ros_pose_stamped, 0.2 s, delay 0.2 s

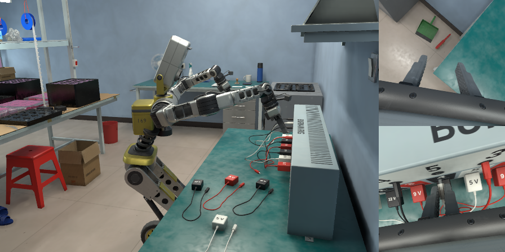R 618 -302 173, 46 -14 -87, -29 -96 0, 11. L 450 353 206, 54 11 -84, 20 -98 0, 54. Base. Camera 215 -1741 605, -2 96 -27, 100 1 -3
right_pose: {position: {x: 0.6175, y: -0.3023, z: 0.1733}, orientation: {x: 0.958, y: -0.142, z: 0.248, w: 0.037}}
right_gripper: {position: 0.0109}
left_pose: {position: {x: 0.4501, y: 0.3526, z: 0.2058}, orientation: {x: -0.953, y: -0.097, z: -0.284, w: 0.030}}
left_gripper: {position: 0.0538}
base: {forward: 0.0000, left: 0.0000, turn_left: 0.000}

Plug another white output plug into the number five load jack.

right_pose: {position: {x: 0.6294, y: -0.3053, z: 0.1735}, orientation: {x: 0.958, y: -0.142, z: 0.248, w: 0.037}}
right_gripper: {position: 0.0000}
base: {forward: 0.0001, left: 0.0000, turn_left: 0.000}
